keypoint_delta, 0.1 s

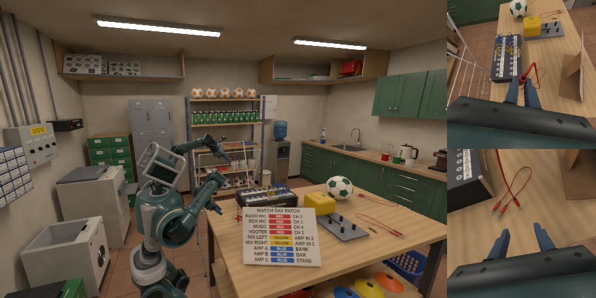R -33 732 1170, 69 72 9, 15 -2 -99, 50. L 32 364 1217, 68 68 27, 8 29 -95, 13. Base. Camera 862, 0 23 97, 100 1 0

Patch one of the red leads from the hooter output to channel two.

R537519512497506492497501492 L501500500498497512500504489 B500500500
